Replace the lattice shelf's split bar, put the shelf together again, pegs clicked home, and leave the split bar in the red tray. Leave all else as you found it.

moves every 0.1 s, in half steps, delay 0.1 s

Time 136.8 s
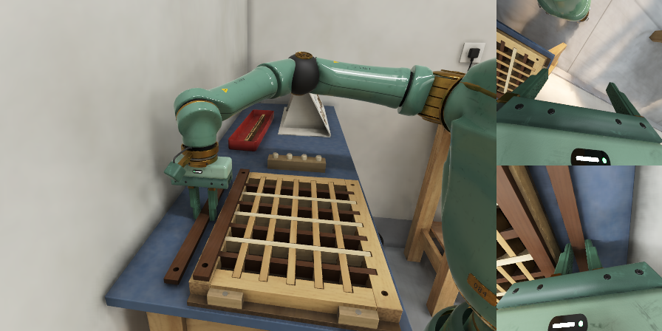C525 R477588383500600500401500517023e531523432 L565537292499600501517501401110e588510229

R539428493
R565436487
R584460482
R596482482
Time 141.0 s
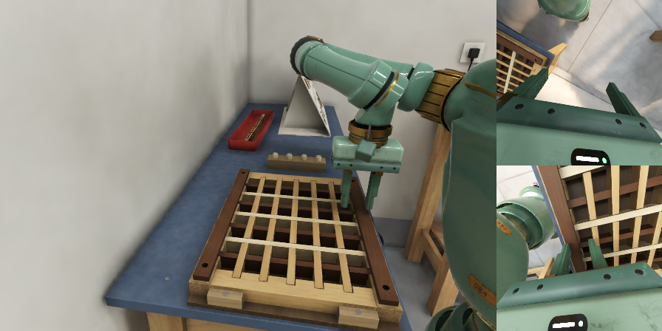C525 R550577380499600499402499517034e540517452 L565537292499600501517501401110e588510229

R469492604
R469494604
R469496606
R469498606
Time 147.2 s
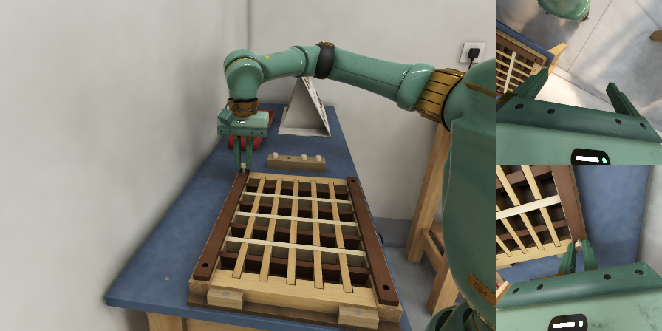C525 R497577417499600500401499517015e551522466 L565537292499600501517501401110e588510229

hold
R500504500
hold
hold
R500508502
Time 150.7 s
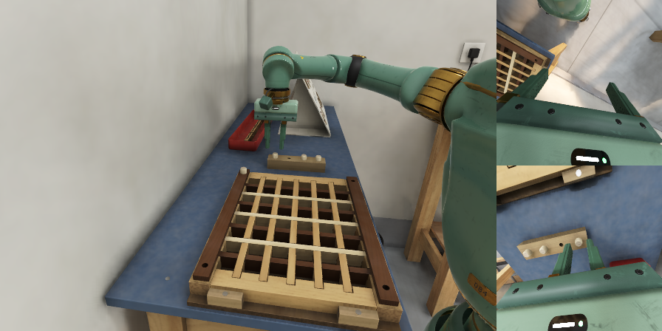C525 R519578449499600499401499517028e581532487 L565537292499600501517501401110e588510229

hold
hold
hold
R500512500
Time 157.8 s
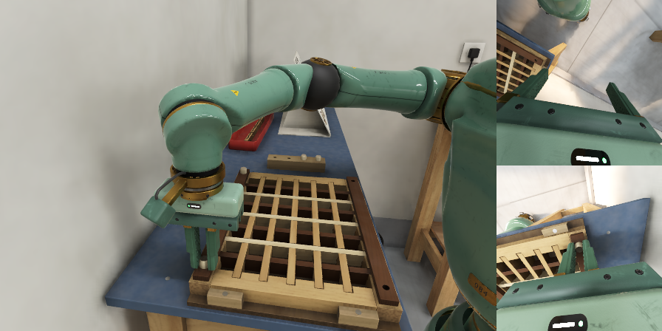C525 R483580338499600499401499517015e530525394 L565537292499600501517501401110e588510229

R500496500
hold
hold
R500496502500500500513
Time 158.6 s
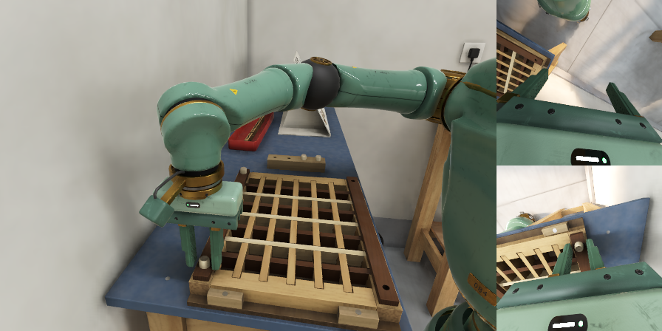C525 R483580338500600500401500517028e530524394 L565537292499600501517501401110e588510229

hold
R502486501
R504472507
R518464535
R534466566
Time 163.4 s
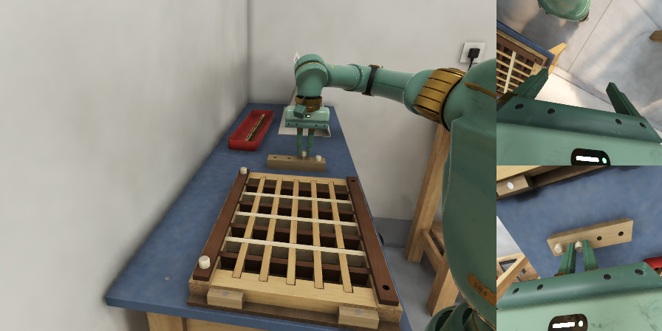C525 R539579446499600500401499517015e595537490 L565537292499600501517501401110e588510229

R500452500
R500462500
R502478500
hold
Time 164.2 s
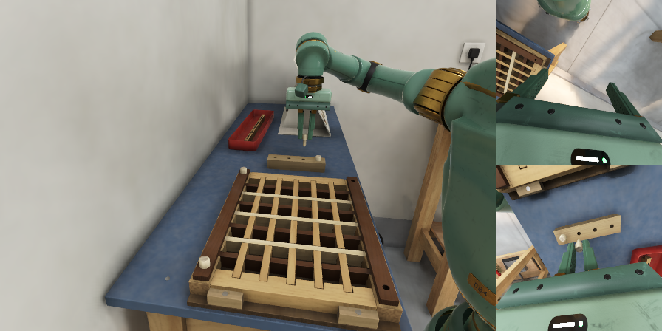C525 R539569446499600500401499517015e593536489 L565537292499600501517501401110e588510229

B491497500
B476493500
B462490500
B455488501
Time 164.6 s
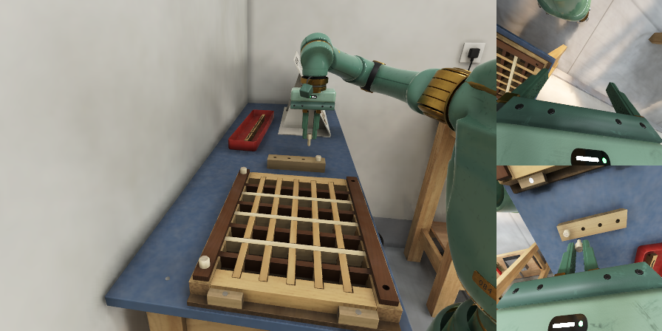C525 R547569450500600500401500517015e602536493 L573537296499600501517501401110e597510233

B456487501
B465489500
B479494500
hold
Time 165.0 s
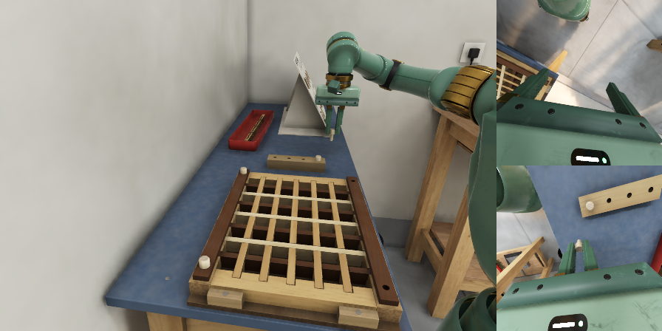C525 R561569457499600499401499517015e616536500 L588537303499600500517500401110e611510239

hold
hold
hold
hold
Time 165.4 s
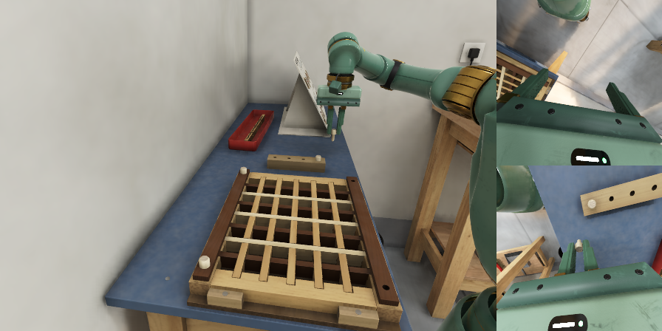C525 R561569457499600500401499517015e616536500 L588537303499600501517501401110e611510239

hold
hold
hold
hold
R501498479
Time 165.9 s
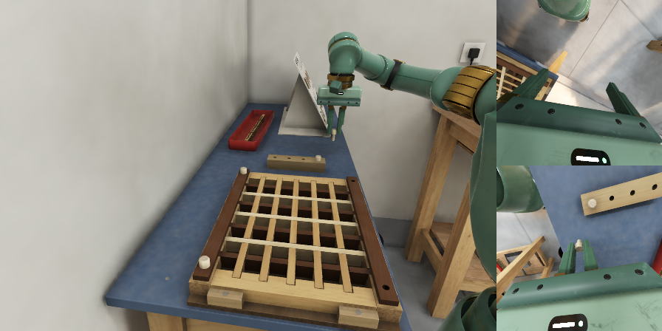C525 R561569457499600500401499517015e616536500 L588537303499600501517501401110e611510239

R500496457
R500494430
R502492411
R502490401
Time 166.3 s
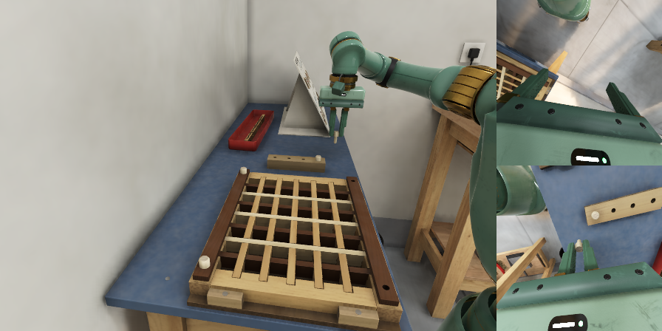C525 R561569446499600501401499517015e606531498 L587537303499600500517501401110e611510239

R501490399
R502494401
R501496399e414464446
R502500401e419468441
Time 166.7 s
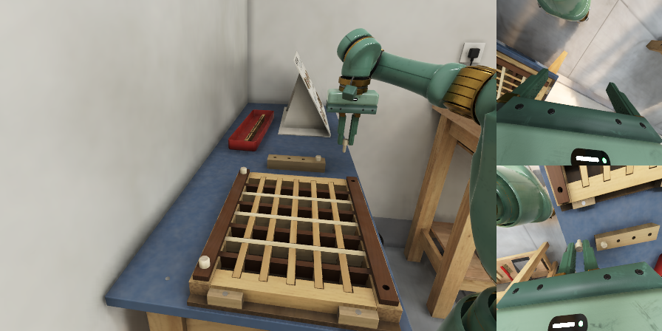C525 R561567425499600501401499517015e587523488 L587537303499600500517501401110e611510239

R501504407
R501514432
R501520459
R500516482
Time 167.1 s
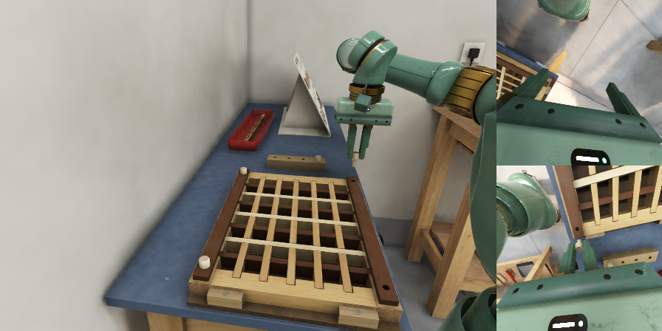C525 R561569408500600501401499517015e574521478 L587537303499600501517501401110e611510239

R501510494
hold
R500502500
hold
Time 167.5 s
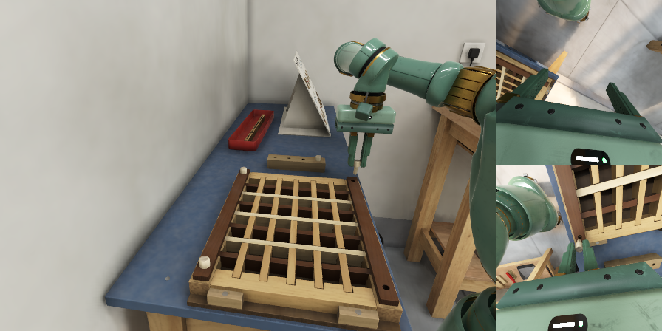C525 R561571406499600500401499517015e574521478 L587537303499600501517501401110e611510239

hold
hold
R500510500
R498520499
R498520499
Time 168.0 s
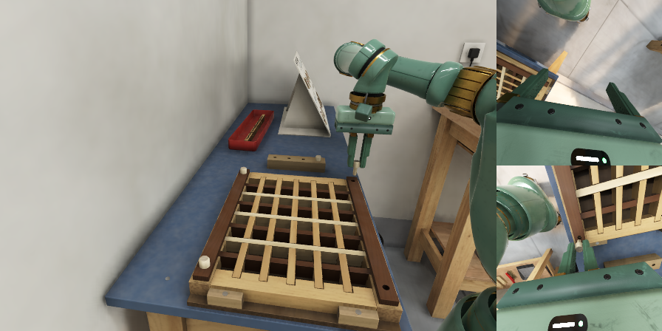C525 R561573406499600500401499517015e573523478 L588537303499600501517501401110e611510239

R500516500
R502514500
R502512500
R502512500
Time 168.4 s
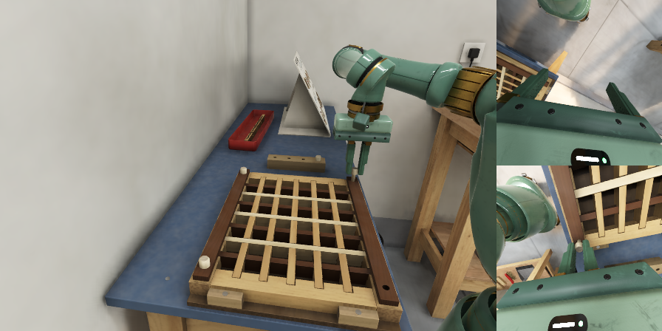C525 R560577406499600500401499517015e573524477 L587537303499600501517501401110e611510239

R500512500
hold
hold
hold
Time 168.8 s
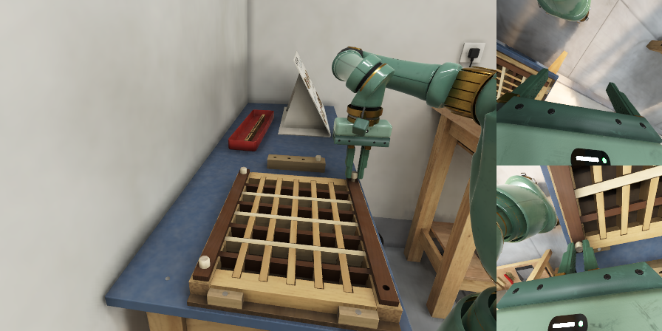C525 R560578406500600500401500517015e573525478 L587537303499600501517501401110e611510239

R500508500
R500514500
R500516500
R500518500
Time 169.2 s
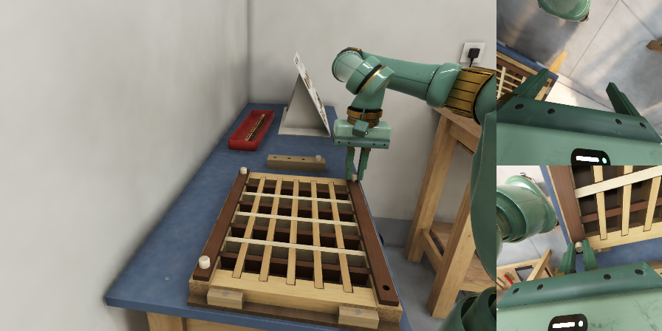C525 R560580406499600500401499517015e573526478 L588537303499600501517501401110e611510239

R500518500
hold
R500502500
R500496500
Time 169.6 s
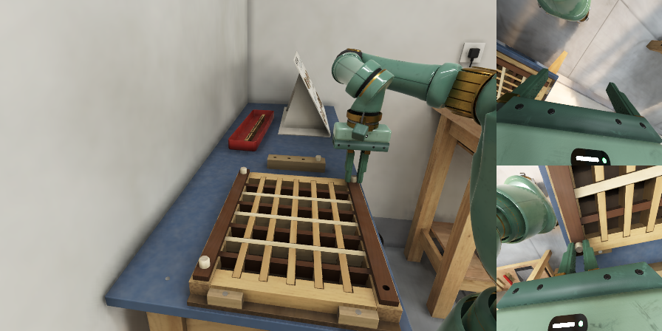C525 R560581406499600500401499517015e573526478 L588537303499600501517501401110e611510239

R500494500
hold
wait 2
R500494500500500500513
hold
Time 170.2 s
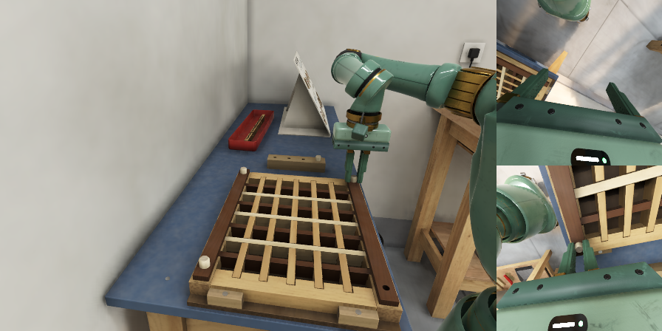C525 R560581406500600500401500517015e573526478 L587537303499600501517501401110e611510239

hold
hold
hold
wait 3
R502500501
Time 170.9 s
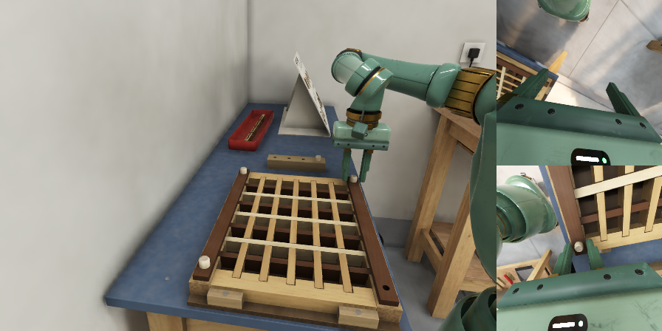C525 R560580406500600500401500517028e573526478 L587537303499600501517501401110e611510239

hold
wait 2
R502484500
R501472504
R492468528
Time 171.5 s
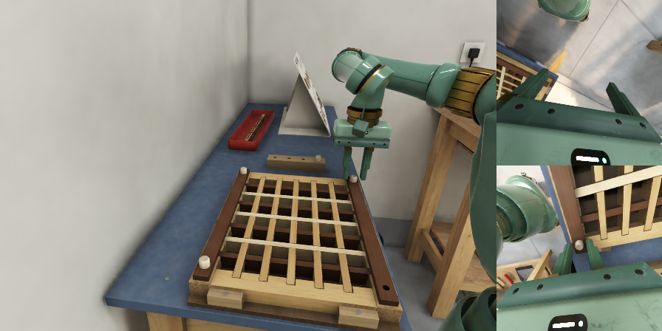C525 R561577406500600500401500517028e573525478 L587537303499600501517501401110e611510239

R483472559
R477484579
R473496586
R471502589
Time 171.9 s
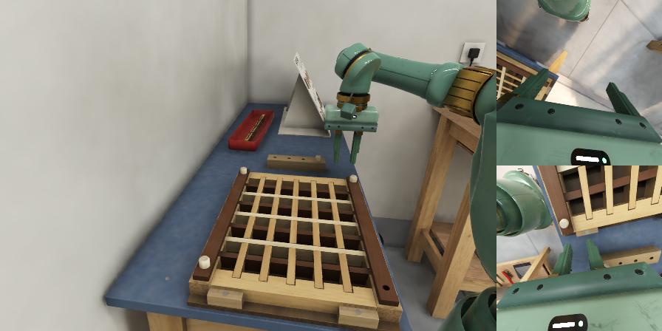C525 R556574421500600499401500517028e585525488 L587537303499600501517501401110e611510239

R473506588
R475510588
R476512582
R481516560
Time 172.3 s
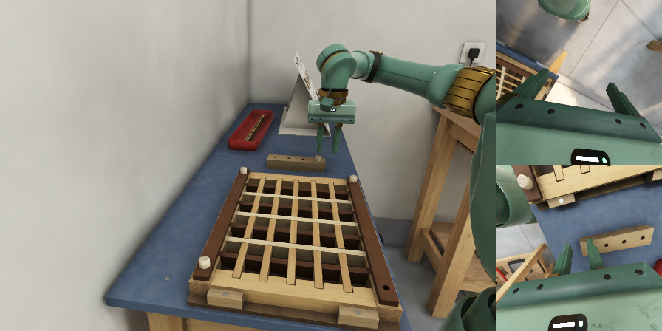C525 R550576440500600499401500517028e597530495 L588537303499600501517501401110e611510239

R488516536
R496512517
R499506506
hold
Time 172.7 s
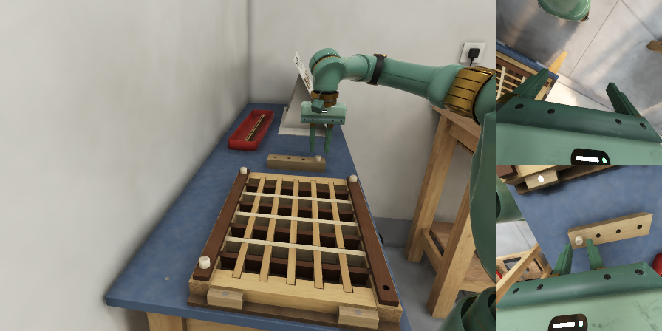C525 R549578445500600499401500517028e600531496 L587537303499600501517501401110e611510239

hold
hold
R502512500
R502526500
R502528501
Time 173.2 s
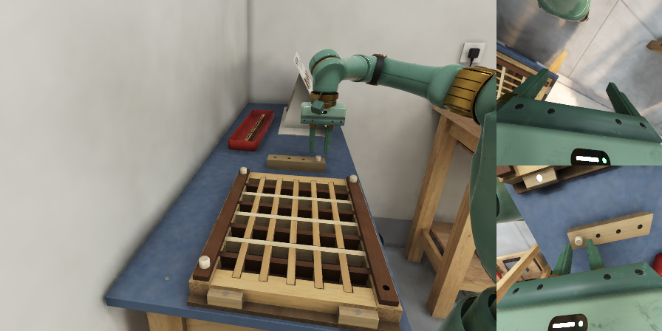C525 R549580444500600500401500517028e600532496 L587537303499600501517501401110e611510239

R502522501
hold
hold
R500500500
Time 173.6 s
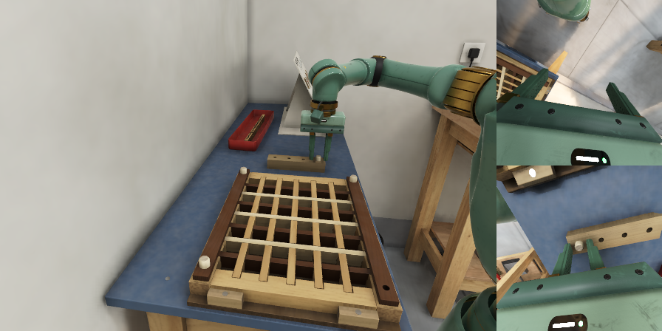C525 R549584445500600500401500517028e600532496 L587537303499600501517501401110e611510239

R500500500500500500472
hold
hold
hold
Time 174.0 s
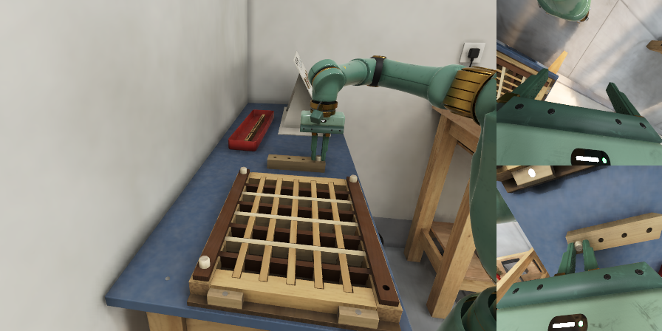C525 R549584445500600500401500517015e600532496 L587537303499600501517501401110e611510239

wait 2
R502488500
R502476500
R502470500
R501468494
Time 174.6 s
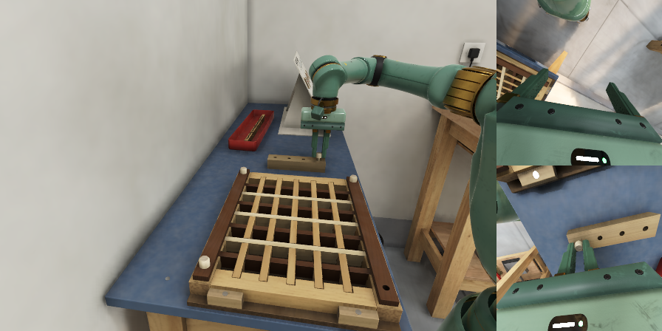C525 R549580445500600500401500517015e600532496 L587537303499600501517501401110e611510239

R499466469500496500500
R499464441500492500500e454472480
R499470414500488500500
R499478400500488500500
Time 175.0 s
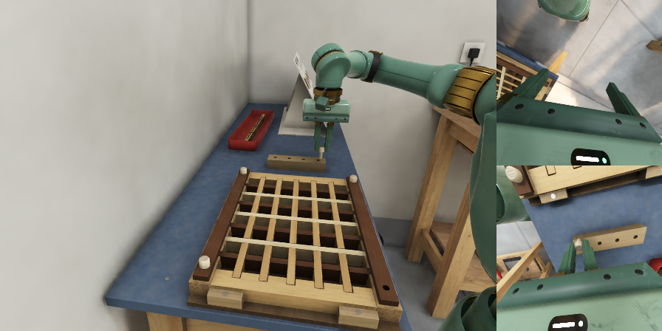C525 R548573433499600500401499512015e591526491 L587537303499600500517501401110e611510239

R500484393498486500500
R499488391498486500500
R499490391498486500500
R499490391498486500500
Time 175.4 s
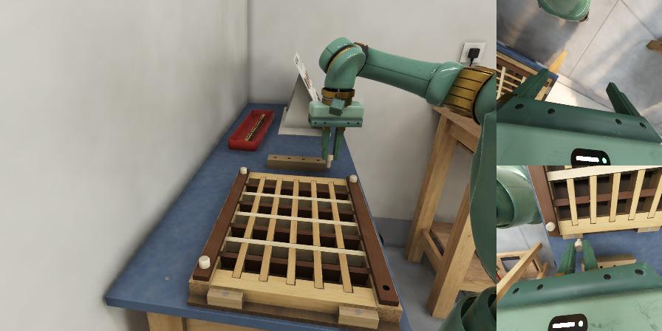C525 R548570410499600501400499502015e574521478 L587537303499600500517501401110e611510239

R499492391498484500500
R499492391498484500500
R499494391498486500500e448486407
R499494391498486500500e456488406
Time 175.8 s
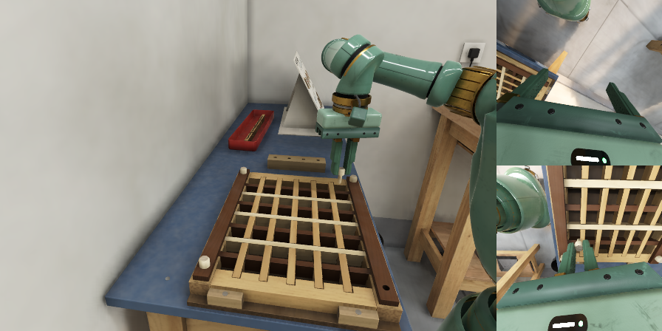C525 R548569387499600501400499490015e560518458 L587537303499600500517501401110e611510240

R499494389498486500500e462490400
R499494391498486500500
R499496391498486500500
R497498392498484500500
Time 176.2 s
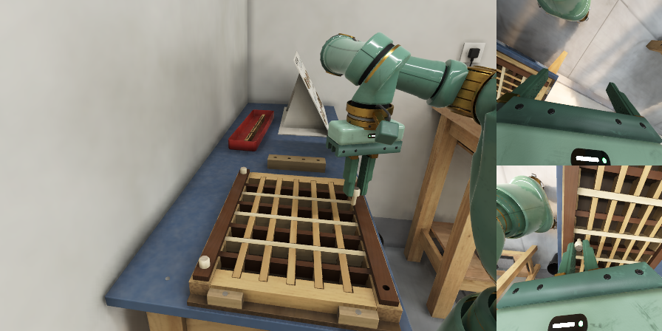C525 R548568363500600501402500480015e553515435 L588537303499600500517501401110e611510239

R497498392496484501500
R499498389496486501500
R499502391498486500500
R499506398498486500500
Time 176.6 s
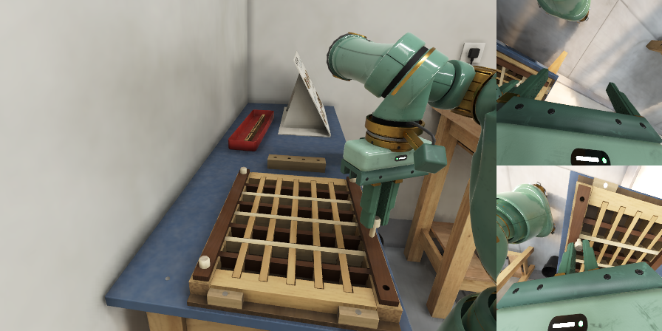C525 R547568340500600501405500469015e553515412 L587537303499600500517501401110e611510239

R498508422498490500500
R498512447499494502500
R498512474499496502500
R498510492498498500500
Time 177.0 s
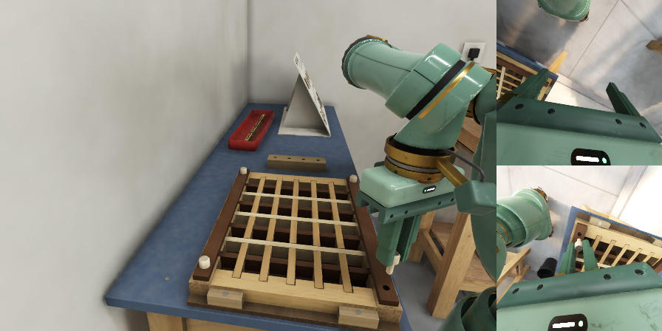C525 R547570327499600500407500463015e556516399 L587537303499600500517501401110e611510239

hold
R500502502
hold
hold
hold
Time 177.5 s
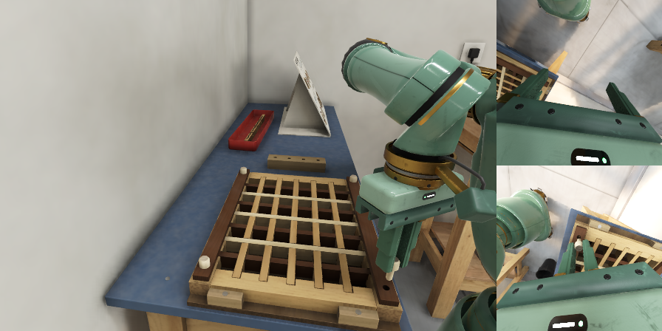C525 R547571327500600500407500463015e556517400 L587537303499600501517501401110e611510239

R500512502
R503522503
R502522501
R500516500
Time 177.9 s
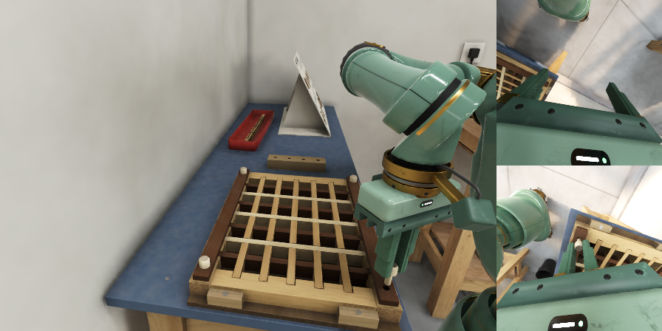C525 R547574328500600500407500463015e555519400 L587537303499600501517501401110e611510239

R502514500
R502512500
R500512500
R500512500
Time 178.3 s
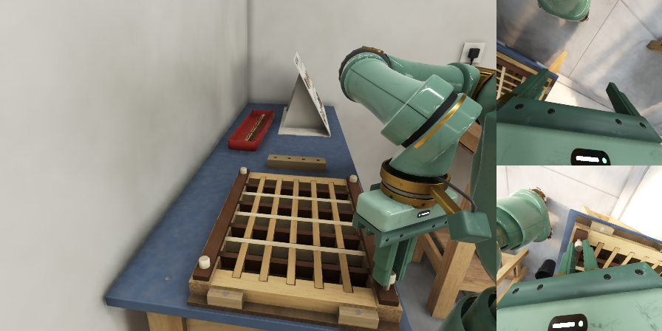C525 R547577328500600500407500463015e555520400 L587537303499600501517501401110e611510239

hold
hold
hold
R500508500
R500514500
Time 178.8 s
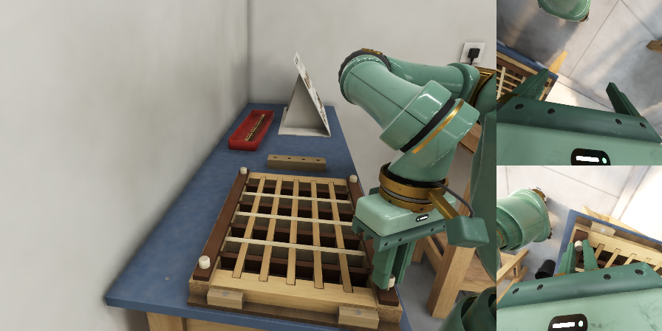C525 R547578328500600500407500463015e554521400 L588537303499600501517501401110e611510239

R500518500
R502520500
R500518502
R500512502
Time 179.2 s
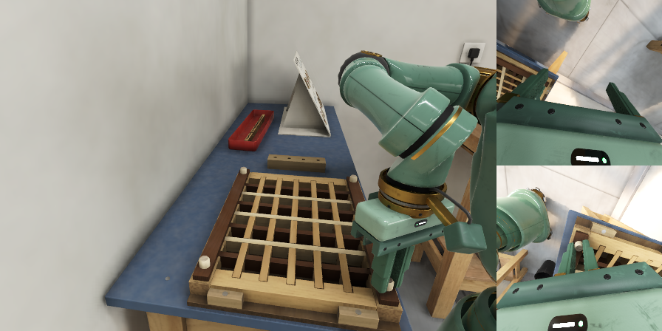C525 R547580328499600500407499463015e554523400 L588537303499600501517501401110e611510239

R500504502
R500498500
R502496500
hold
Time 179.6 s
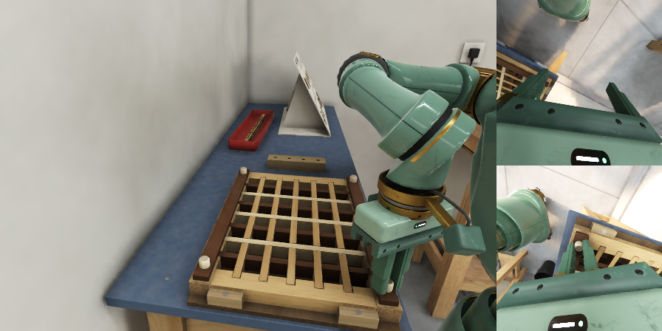C525 R547580328500600500407500463015e554522400 L587537303499600501517501401110e611510239

hold
R500496502500500500513
hold
hold
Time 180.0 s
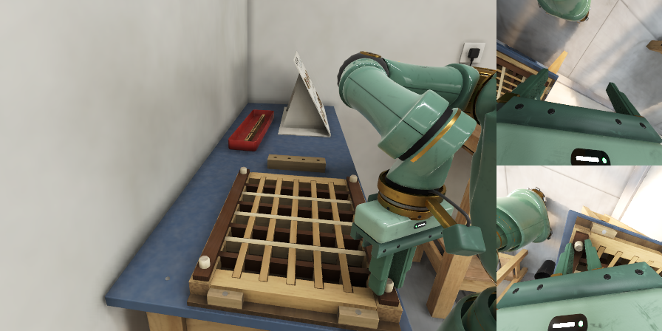C525 R547580328500600500407500463028e554522400 L587537303499600501517501401110e611510239

R502498500
hold
hold
hold
R500478502
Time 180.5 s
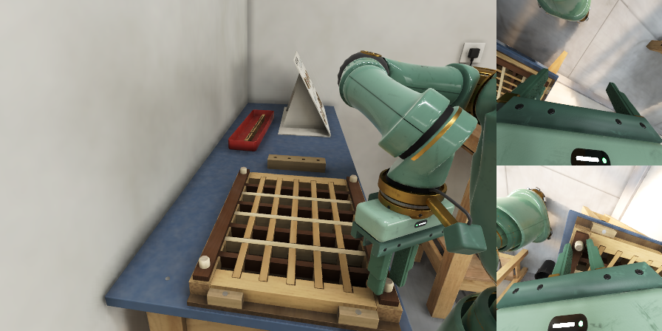C525 R547580328500600500407500463028e554522400 L587537303499600501517501401110e611510239

R501456504500500500505
R505436523
R510426543500500500507
R513426563e496460563
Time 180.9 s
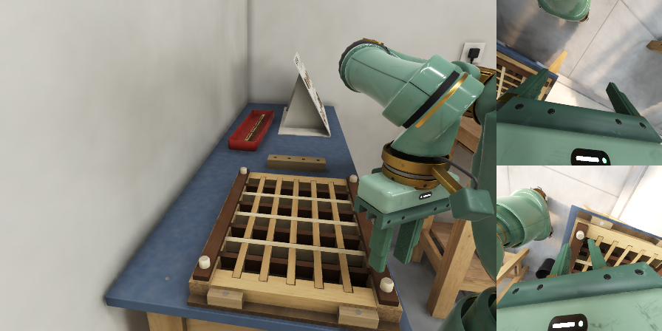C525 R548568332500600500407499463040e555514405 L587537303499600501517501401110e611510239

R513432575500500500507e497464575
R514438579e501464576
R515442574502500500503e506468569
R514456558e506478552
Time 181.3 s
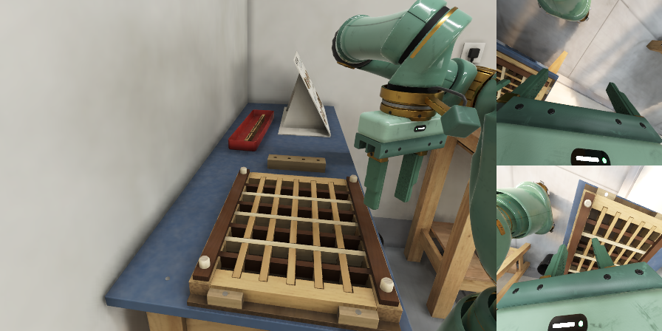C525 R551554348499600499407499463050e555507421 L587537303499600501517501401110e611510239

R509468541e504484536
R505486521e506488515
R499494506
hold
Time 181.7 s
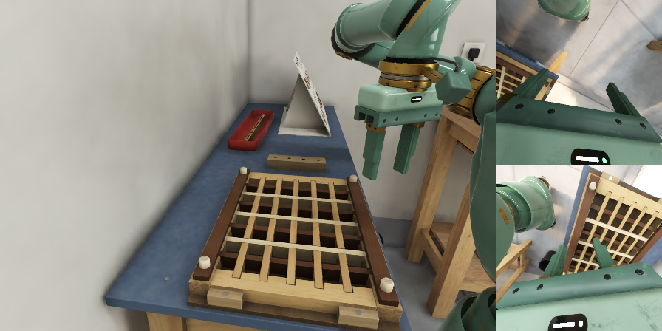C525 R552550354499600500407499463050e556504426 L587537303499600501517501401110e611510239

hold
hold
hold
hold
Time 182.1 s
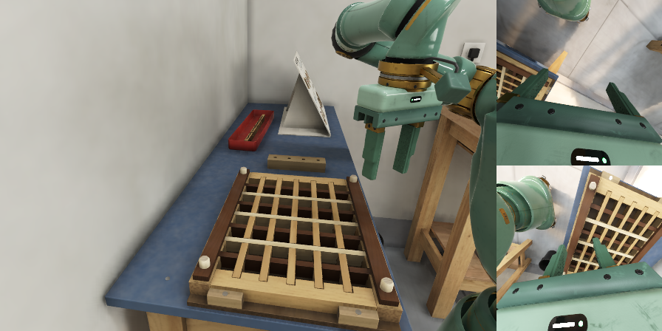C525 R551550354499600500407499463050e556504425 L587537303499600501517501401110e611510239

hold
hold
hold
hold
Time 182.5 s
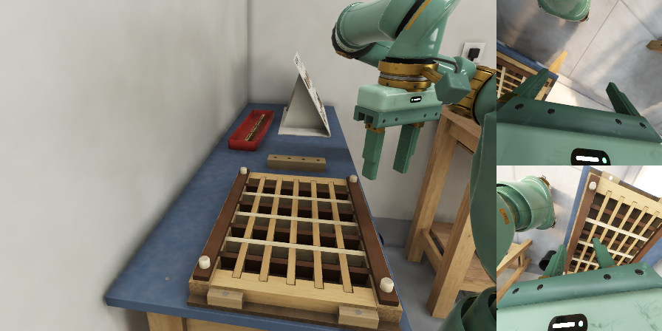C525 R551550354499600500407499463050e556504425 L587537303499600501517501401110e611510239

done
